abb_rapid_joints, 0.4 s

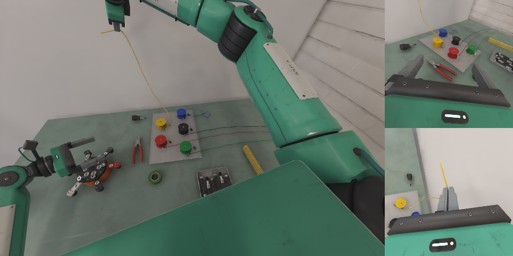R joints 108 7 -80 58 -104 73 -35, 810 42 508, 64 24 -73, 77 -11 63, 1. L joints 1 36 8 118 96 -69 131, 511 250 188, 39 -87 -30, -91 -41 1, 110. Torso joints 655. Base. Head -20 50. Camera 128 -24 641, 60 -22 -77, -34 -94 0
T_ROB_R: MoveAbsJ [107.6,6.9,-80.0,57.6,-104.3,72.8,-35.1], vmax, fine, tool0;
T_ROB_R: g_MoveTo 1.0;
T_ROB_L: MoveAbsJ [1.3,35.8,7.5,118.3,96.4,-69.2,130.8], vmax, fine, tool0;
T_ROB_L: g_MoveTo 110.0;
Set_torso [654.9];
Set_base [0.0,0.0,0.0];
Set_head [-19.8,50.1];

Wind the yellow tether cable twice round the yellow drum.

T_ROB_R: MoveAbsJ [104.8,8.8,-84.9,75.7,-105.2,69.4,-64.3], vmax, fine, tool0;
T_ROB_R: g_MoveTo 0.0;
T_ROB_L: MoveAbsJ [1.3,35.8,7.5,118.3,96.3,-69.2,130.9], vmax, fine, tool0;
Set_head [-19.7,50.1];
